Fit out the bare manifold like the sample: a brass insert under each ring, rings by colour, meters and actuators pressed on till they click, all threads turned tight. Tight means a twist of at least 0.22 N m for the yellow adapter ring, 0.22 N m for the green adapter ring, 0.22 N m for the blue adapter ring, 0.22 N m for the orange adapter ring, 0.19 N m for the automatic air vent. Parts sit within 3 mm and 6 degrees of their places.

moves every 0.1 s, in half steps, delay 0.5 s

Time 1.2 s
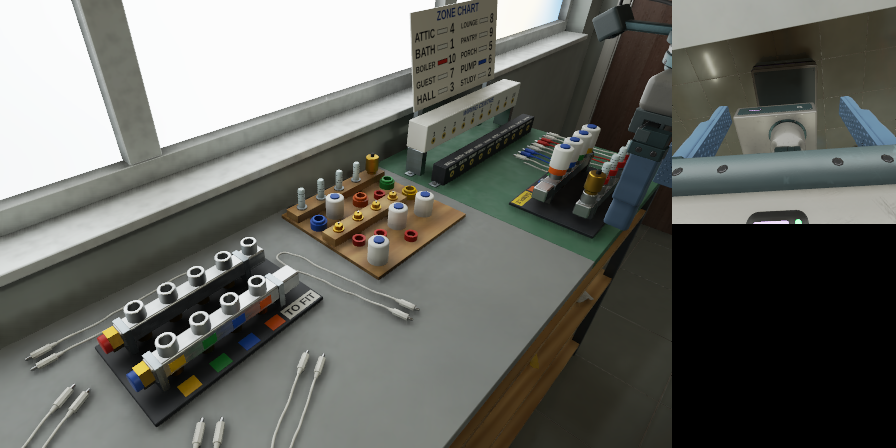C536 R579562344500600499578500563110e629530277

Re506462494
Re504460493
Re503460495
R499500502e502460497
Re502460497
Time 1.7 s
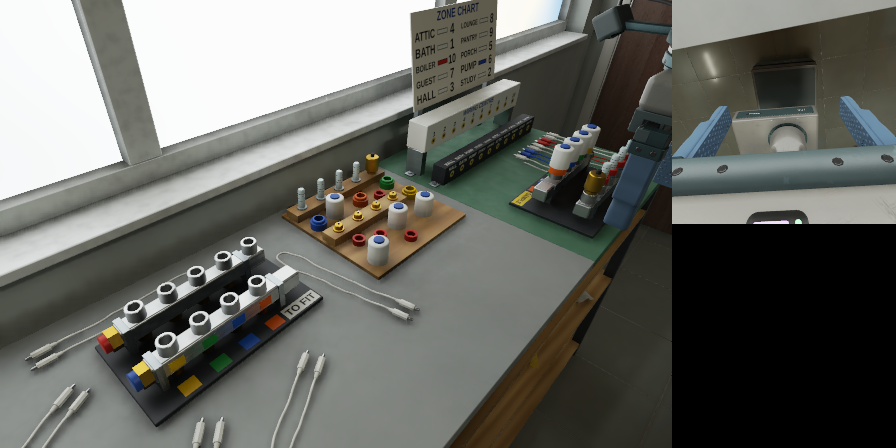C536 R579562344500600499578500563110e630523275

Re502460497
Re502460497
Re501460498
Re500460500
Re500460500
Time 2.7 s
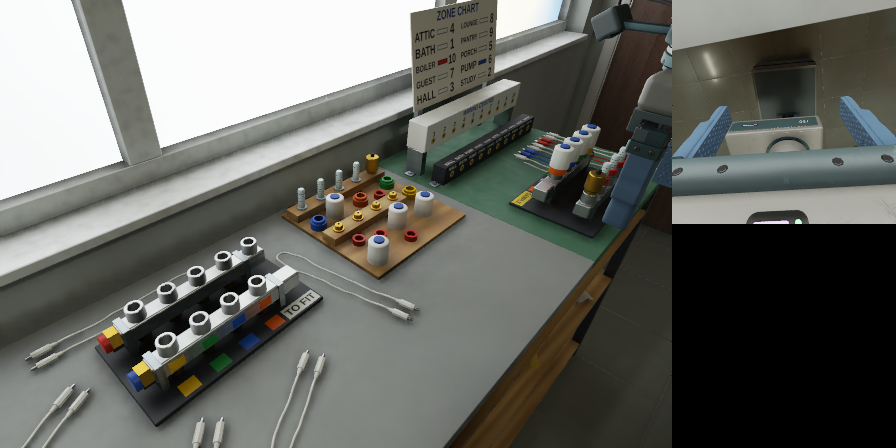C536 R579562344500600499578500562110e631500274

Re496460507
R499500502e496460507
Re493460507
Re493460507
R500498500e496462507
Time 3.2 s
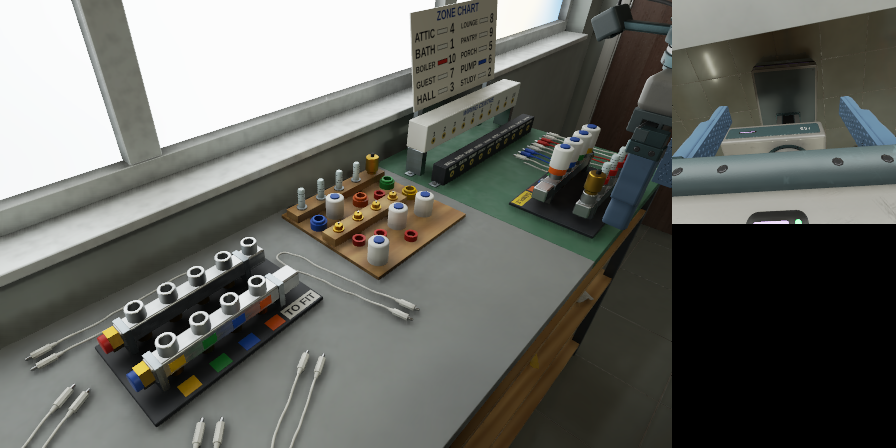C536 R579562344500600499578500562110e631491274

Re496468507
Re497476505
Re498482503
Re498486503
hold
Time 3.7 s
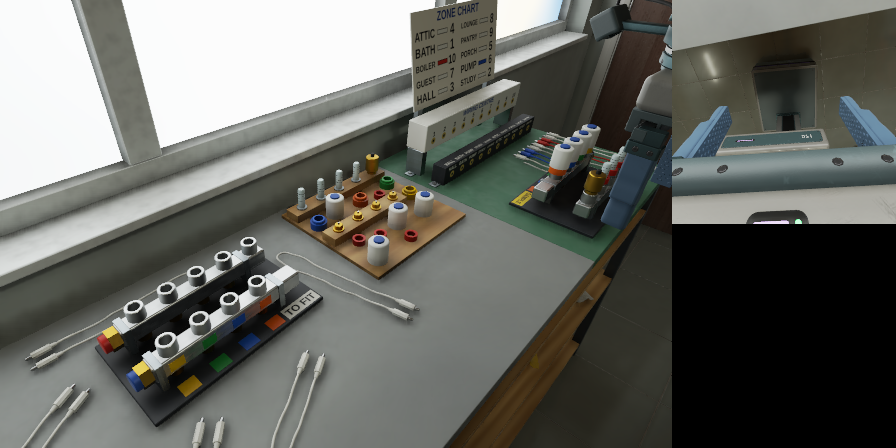C536 R579562344500600499578500562110e629479276

R500498500e497492501
hold
hold
hold
hold
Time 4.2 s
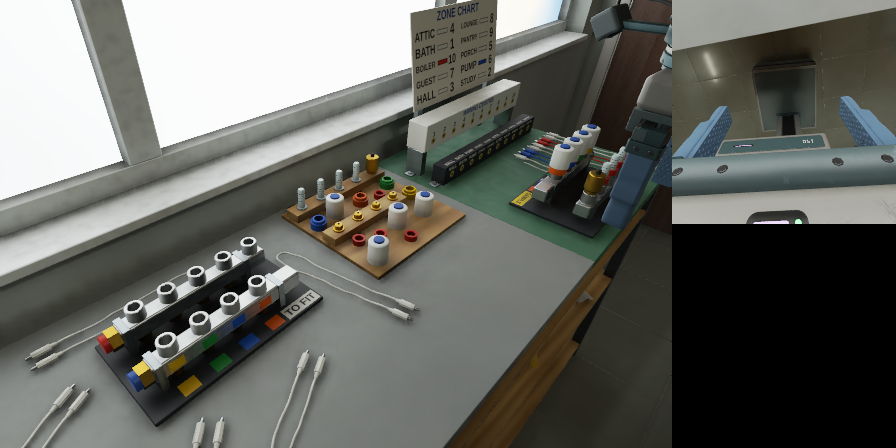C536 R579562344500600499578500562110e628474277

B500500499
B500500493
B500500482
B499500468
R502500501 B499500456
B499500446
R502500501 B499500438
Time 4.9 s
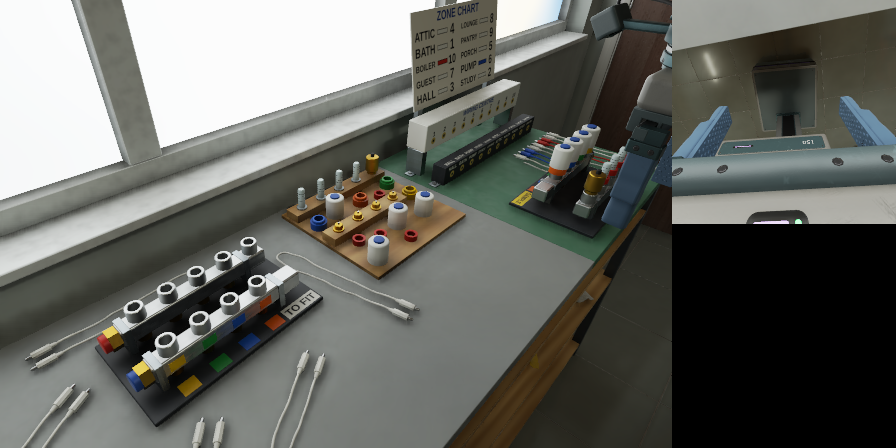C536 R579562344500600499578500562110e628473277

B498500431
R502500501 B498500425
B498500421
B498500420
B498500421
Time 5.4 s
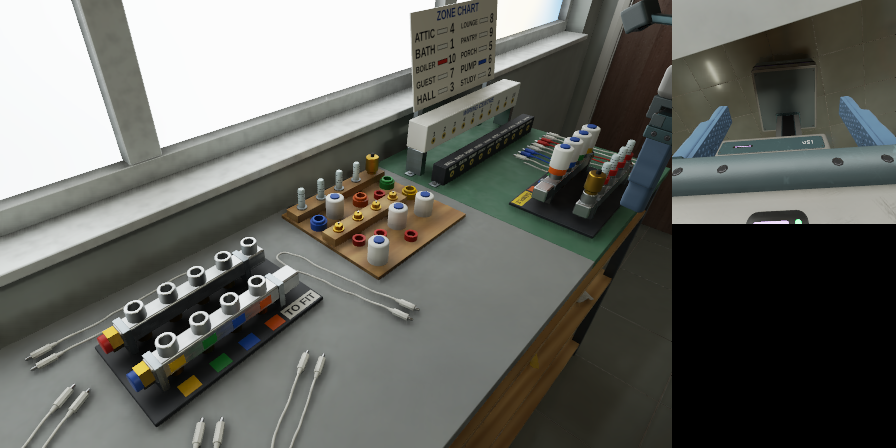C536 R592562352500600500586500550110e631473279

B499500423
R500498500 B499500427
B498500434
B498500443
B499500453
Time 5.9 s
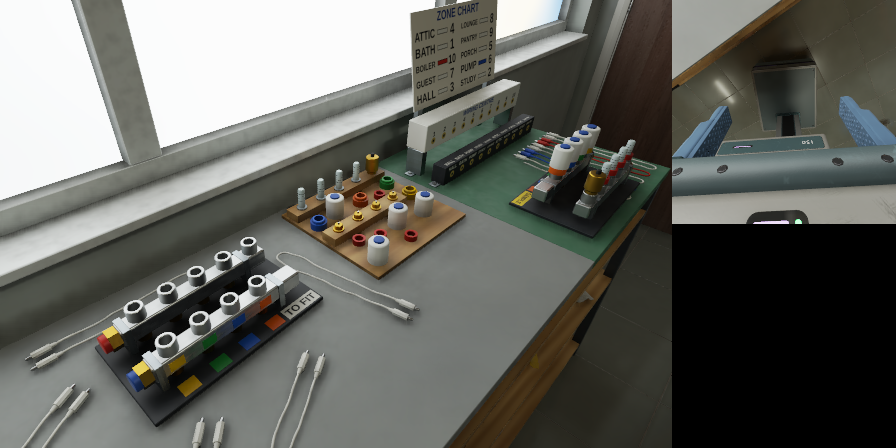C536 R620562362500600499597500524110e637473280

B500500463
B500500475
R498500498 B499500487
hold
R498500500
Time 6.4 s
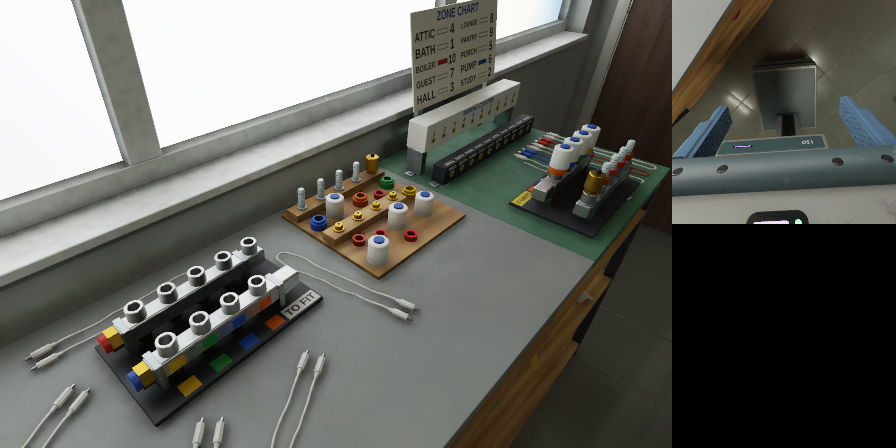C536 R645561363500600500600500500110e642473280

hold
hold
hold
hold
B503500506
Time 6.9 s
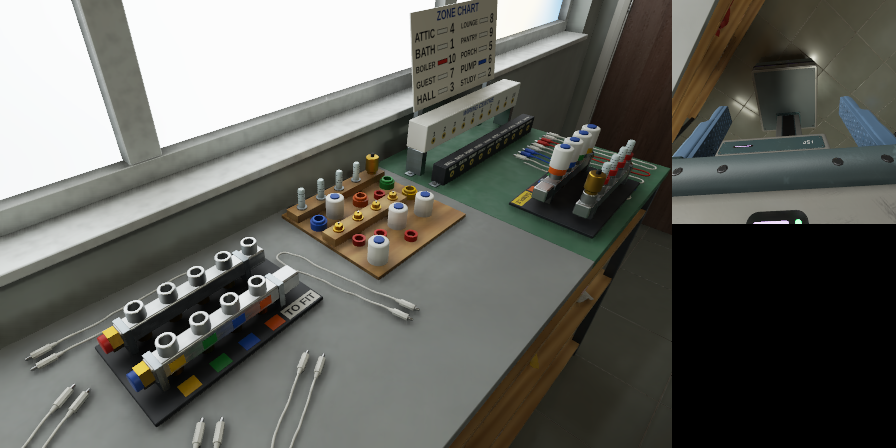C536 R651562362500600500600500493110e643473279

B507500516
B513500529
B517501541
R498500500 B522501551
R498500500 B526501559
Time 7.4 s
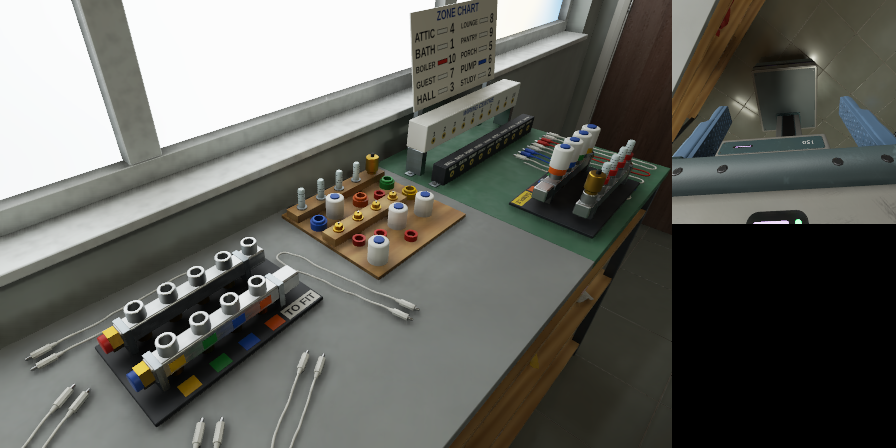C536 R651562363500600500600500494110e643473280

B529502565
B531502572
R498500500 B533503576
B535503579
B536503581
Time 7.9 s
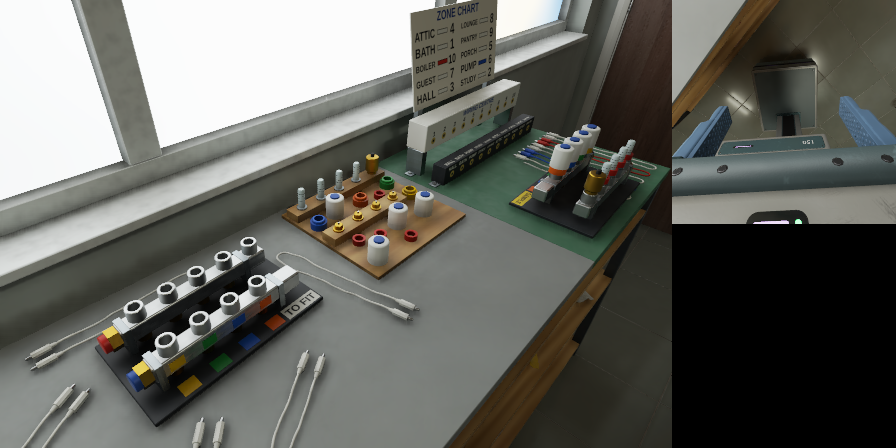C536 R637561371500600500600500507110e641473287

B536503579
B534503578
B533503574
B531502569
B528502561
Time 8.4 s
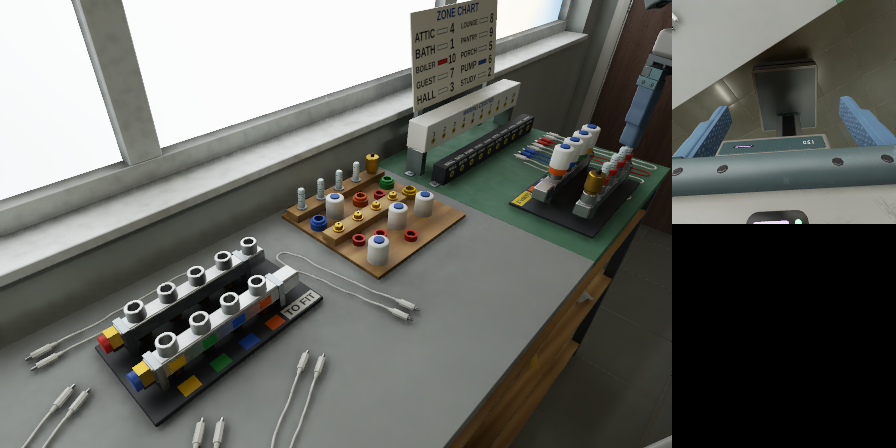C536 R601562384500600499593500537110e629473306

B524502555
B521502546
B516501535
R502500501 B511501524
B506501515
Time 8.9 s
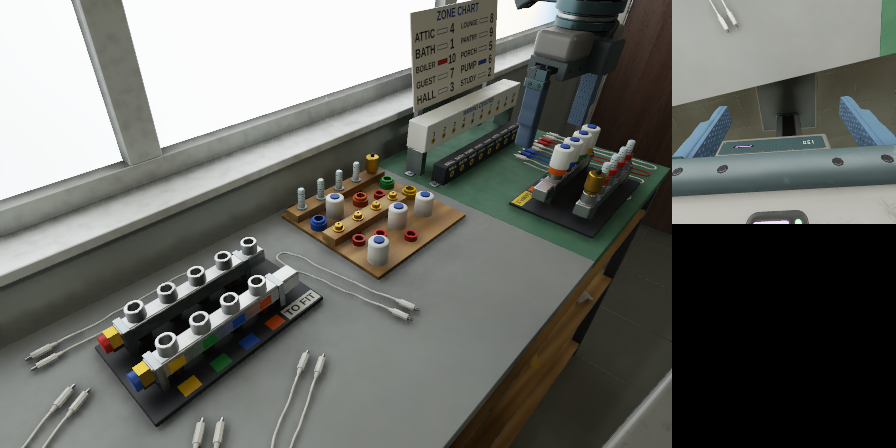C536 R570562386500600499581500559110e618473316

hold
R502500501
hold
hold
hold
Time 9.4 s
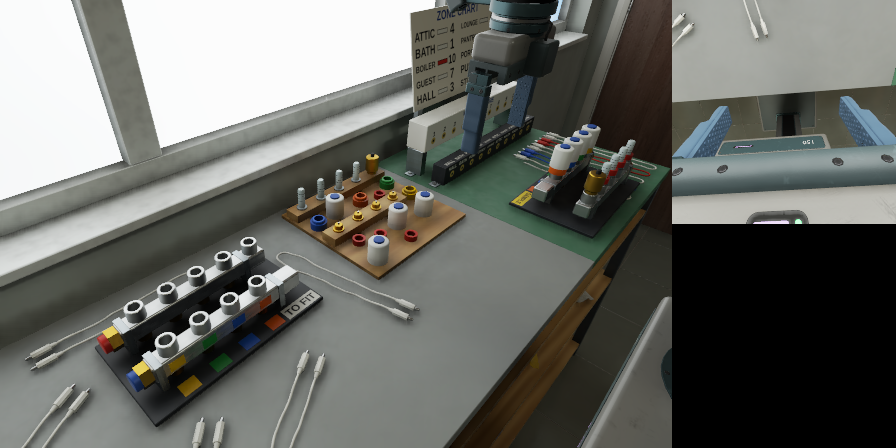C536 R553562384500600499572500570110e609473322

B500500500
R496500505
R487502513
R479506524
R470508532
R461512543
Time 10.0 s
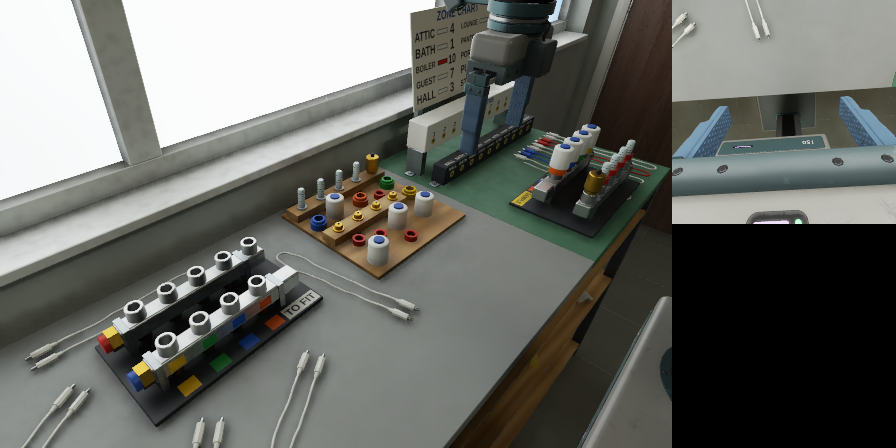C536 R553562384500600499572500570110e609473322

R452518551
R446526559500502500500
R439532564
R437538567
R434546570502500501500
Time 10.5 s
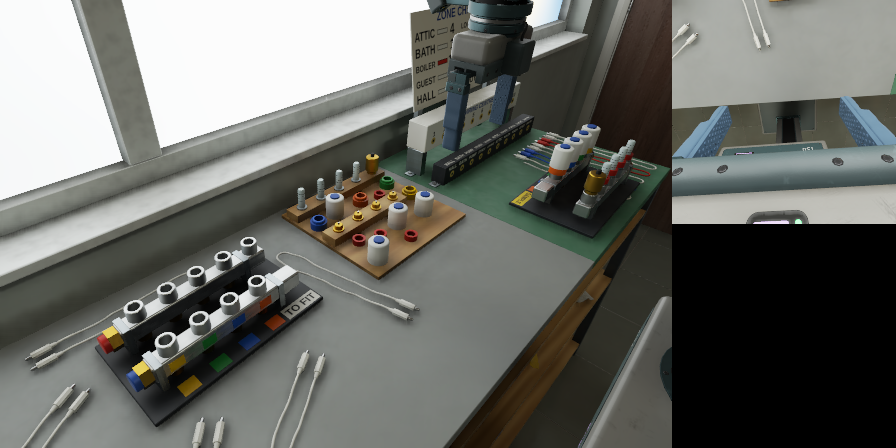C536 R547563391500600499572500570110e602474330

R433556572
R433564572502502501500
R434570568
R440574563
R445576556
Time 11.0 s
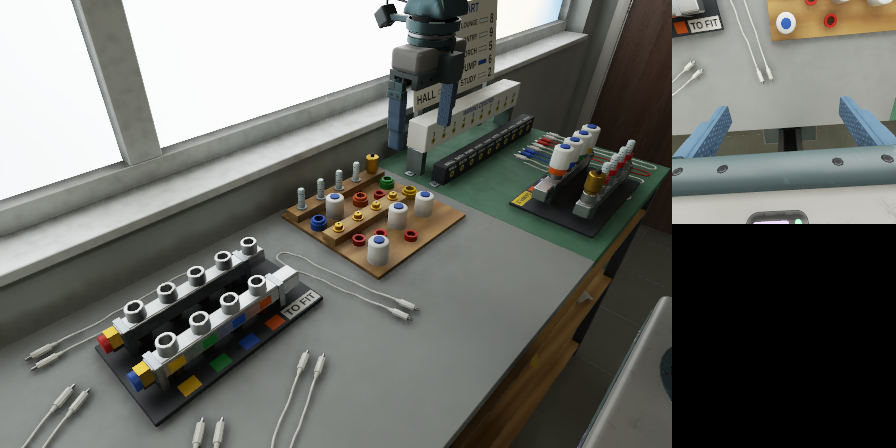C536 R531573408501600499572500569110e586482347

R451576553
R456574547502502501500
R462570539
R471562530
R479552524
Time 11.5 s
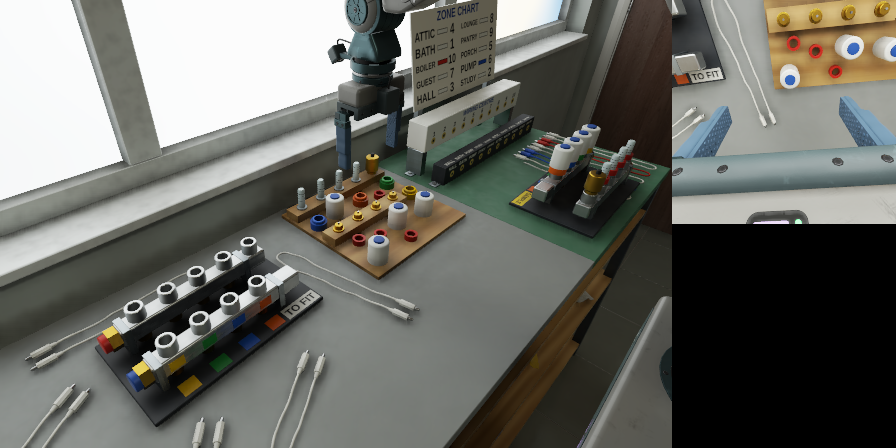C536 R514592425501600499573500569110e568498365

R484540518
R487528513
R492514507
R499506502
hold
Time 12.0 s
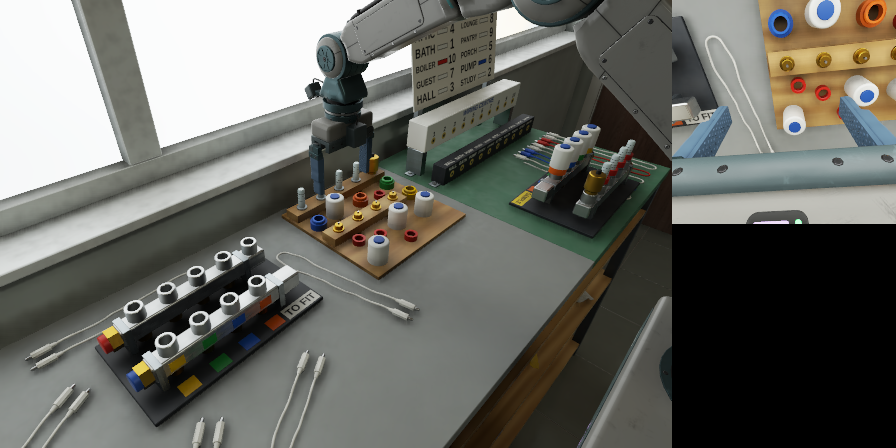C536 R505610435501600500573500568110e559514375

hold
R502502501500500500460
R504524508499500502460
R507548513499500502460
R505568509500500500460
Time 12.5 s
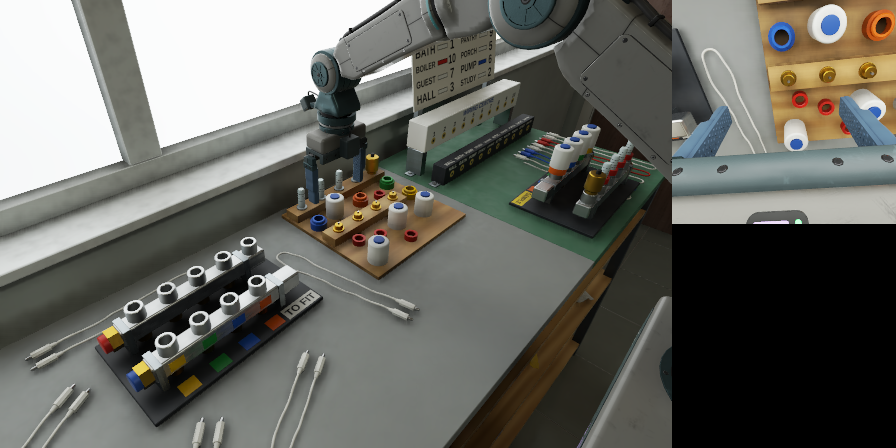C536 R503614437500600500573500568110e557518377

R500572503500500500463
R500570500
R502562501
R500546500
R500530500
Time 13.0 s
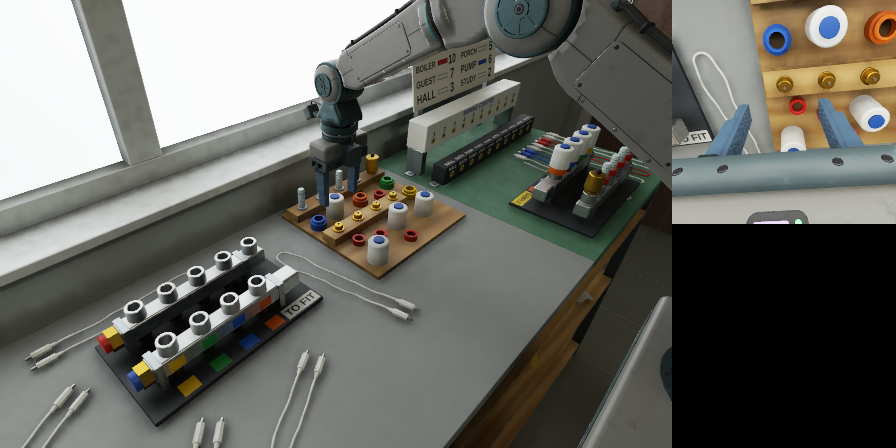C536 R504621439500600500573500568053e557521379

R500516500
hold
hold
hold
hold
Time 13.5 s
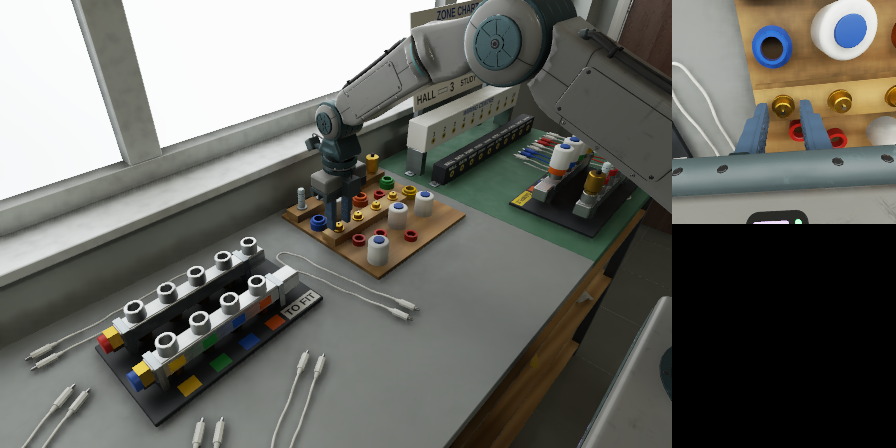C536 R504637439500600500573500568031e554530383

R500498500500500500469
hold
hold
hold
R500496500
R500478500
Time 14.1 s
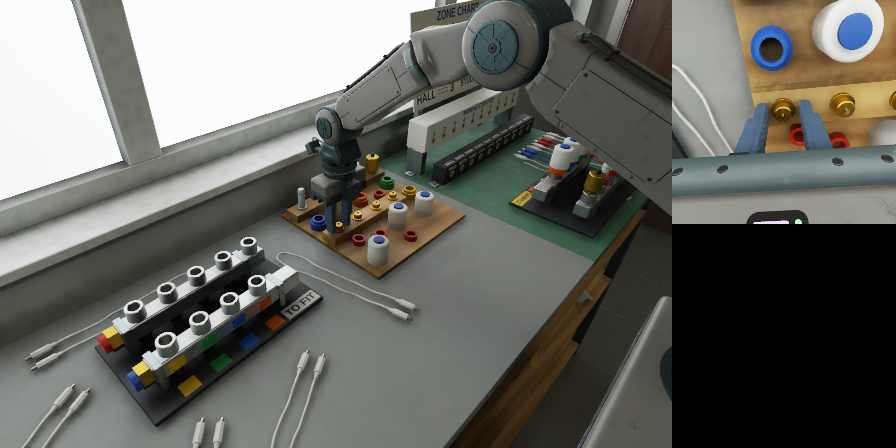C536 R504638439500600500573500568028e554531383

R498452496
R488420480
R471400462500496500500
R453404437500494500500
R440418417500492500500
R427434405500492500500
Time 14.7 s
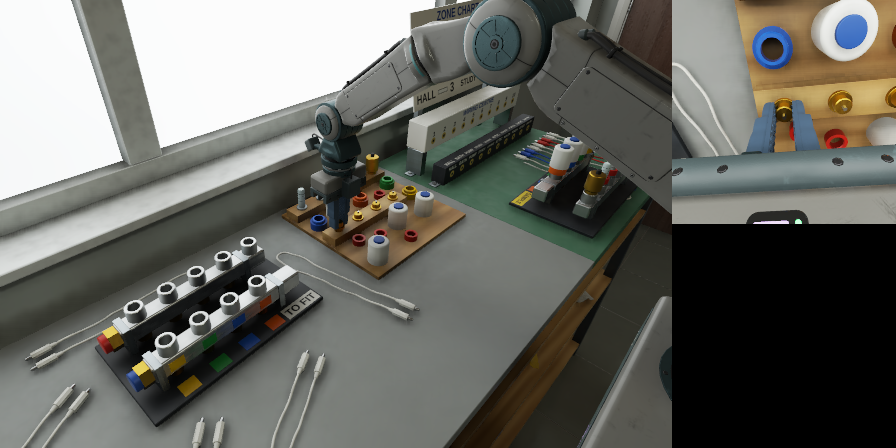C536 R504635439500600500573500568016e554530383

R424446399500492500500
R422458395500490500500
R421464394500488500500
R419472393498490499500
R419480393500490500500
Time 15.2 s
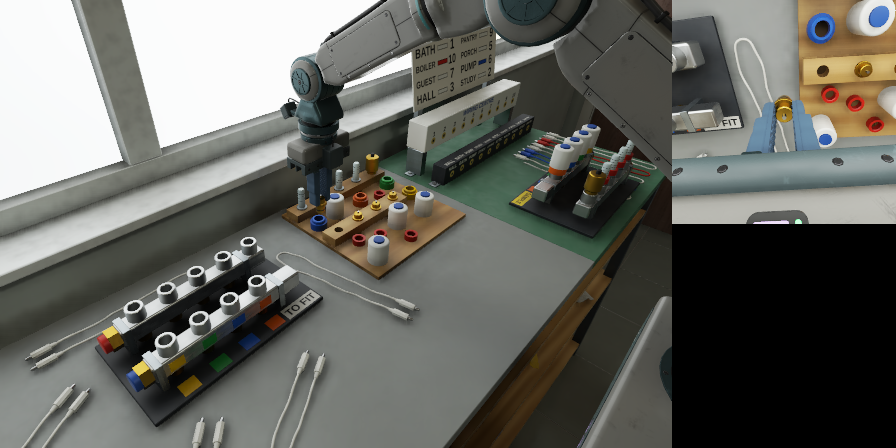C536 R493611424499600500570500571016e554516372

R419488393500490500500
R417490392500490500500
R417500392499490502500
R417508392499490502500
R422522398500492500500
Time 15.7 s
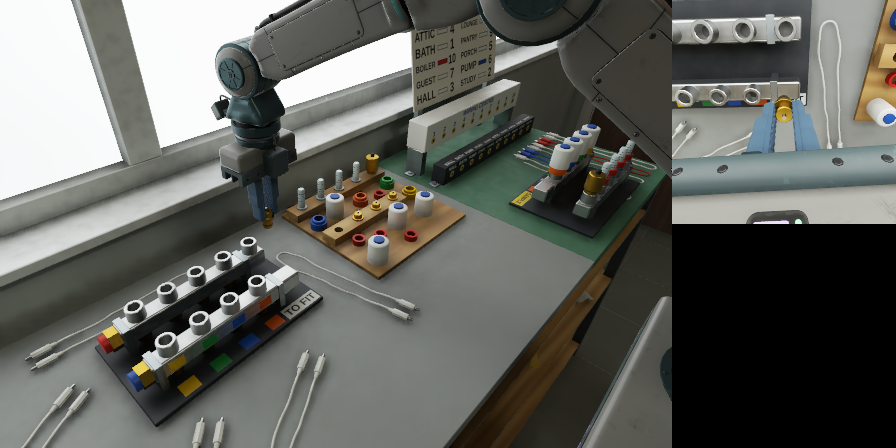C536 R469601393500600500563500578016e544513355

R429536409500494500500
R451546439499496502500
R475542467499496502500
R492524491
hold
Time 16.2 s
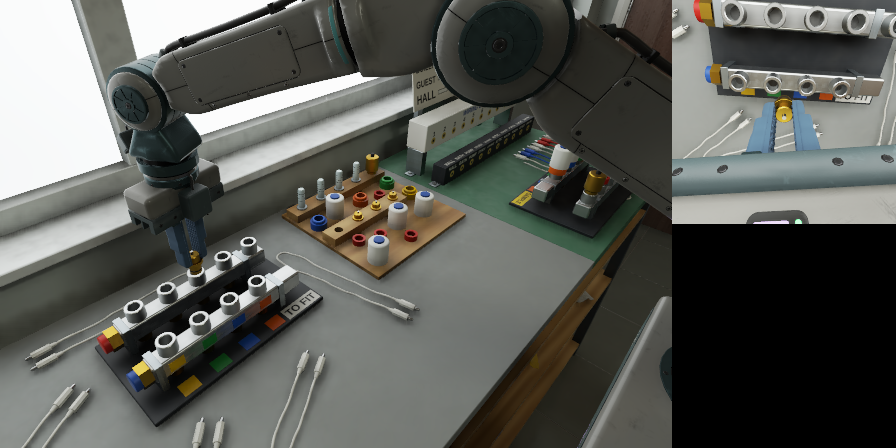C536 R448602364500600500555500583016e531525342

R500500500
hold
R500502500
R503516500
R503530500
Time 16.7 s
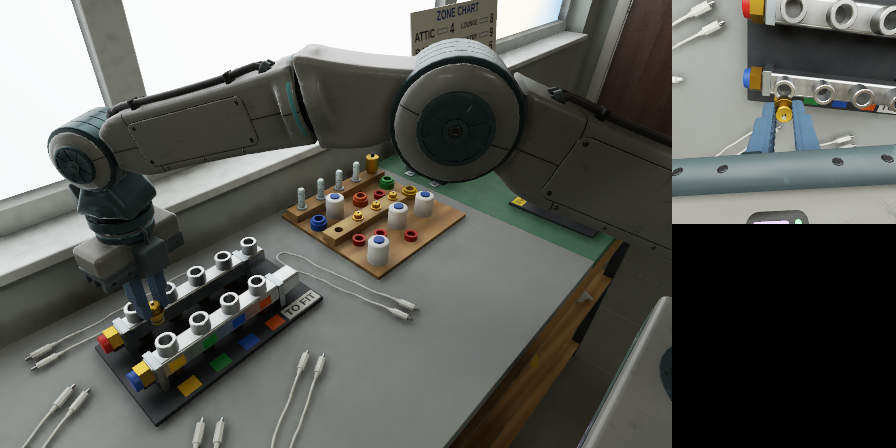C536 R440611355500600500553500585016e526534338

R503538500
R500538500
R500534500
R500530500
R502528501
R502530501
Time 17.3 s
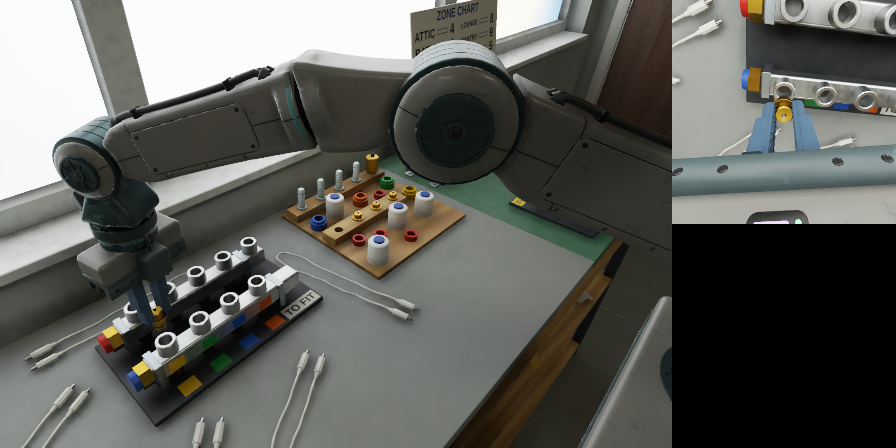C536 R441615354500600500553501585016e525536338

R500538500
R500546500
R500544500
hold
hold
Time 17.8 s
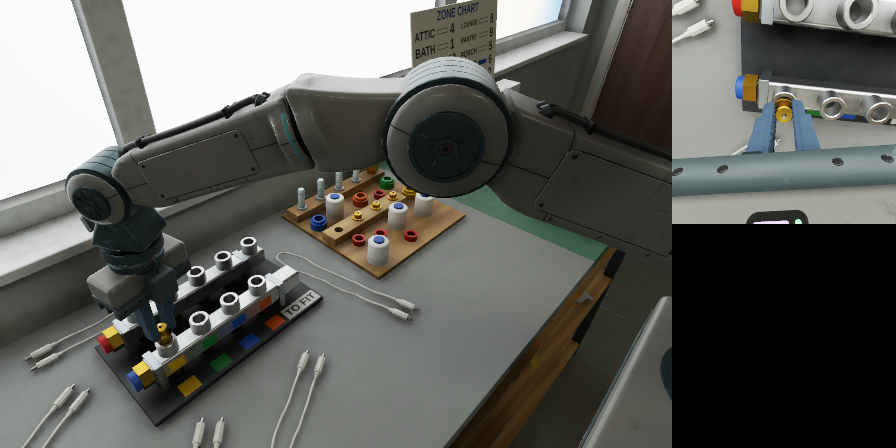C536 R441622354499600500553501585016e524538338

hold
R500516500
R502504501
R502500501
R502500501501500498512
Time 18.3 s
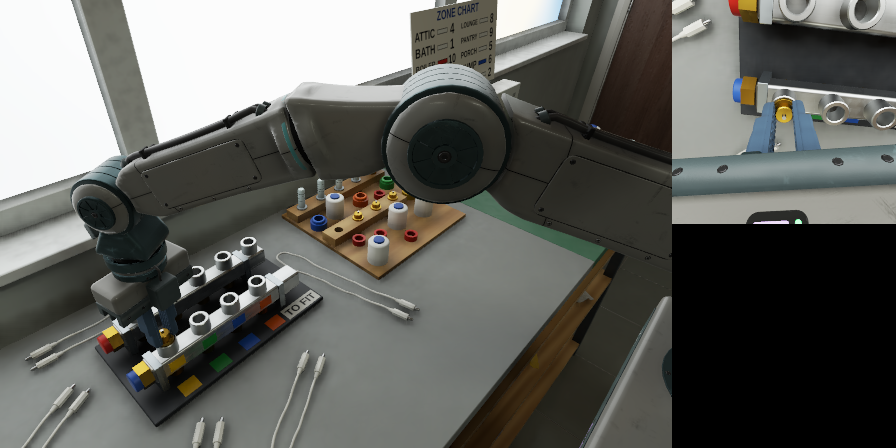C536 R441624354499600500553501585016e524540338

hold
hold
hold
R500496500
R500478500
R502456504
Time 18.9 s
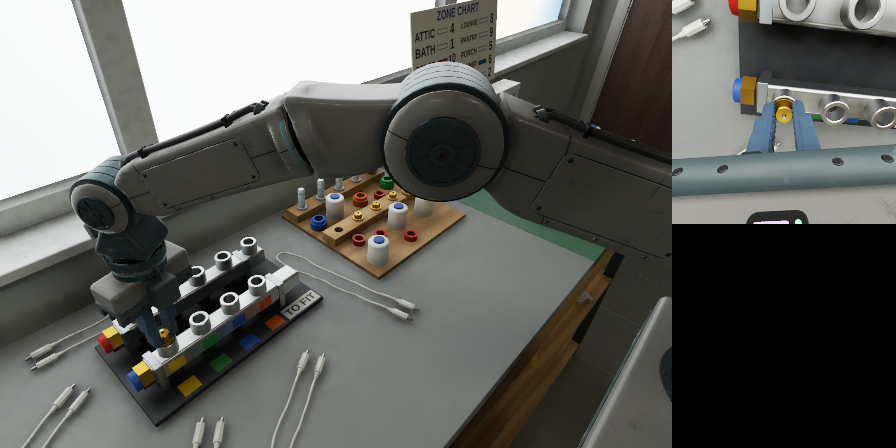C536 R441624354500600500553500585028e524539338

R520442523
R540440549500502500500
R562450577
R575464595500504500503
R582478603500504500500
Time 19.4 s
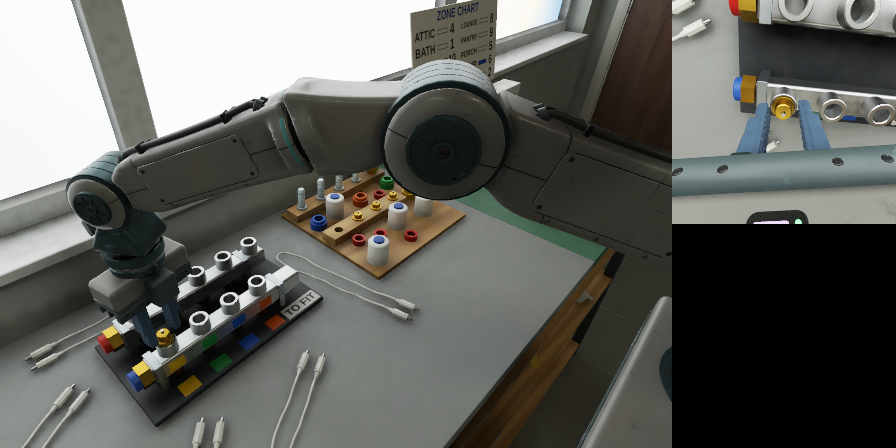C536 R441620355500600500553500585028e525537338

R583486604500504500500
R584492604498506499500
R582498606498506499500
R581504604501506498500
R582506603501506498500
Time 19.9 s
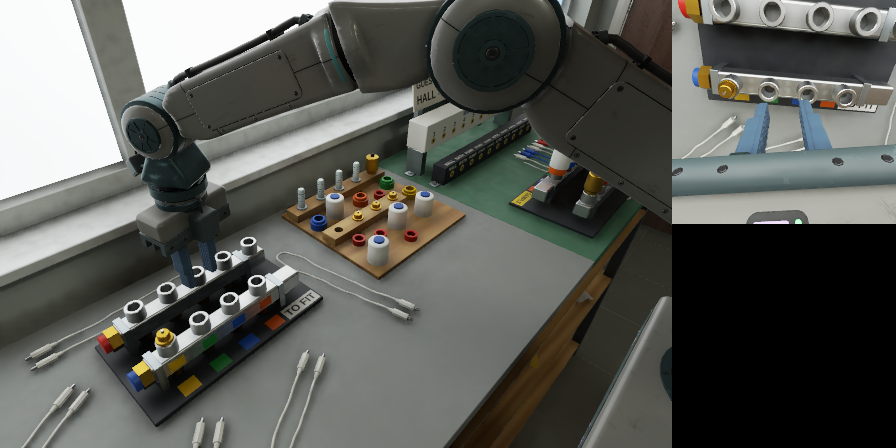C536 R457608375499600500555500583031e536519348

R582510603500506500500
R582514606500506500500
R582518606500506500500
R581522604500506500500
R579528603500506500500
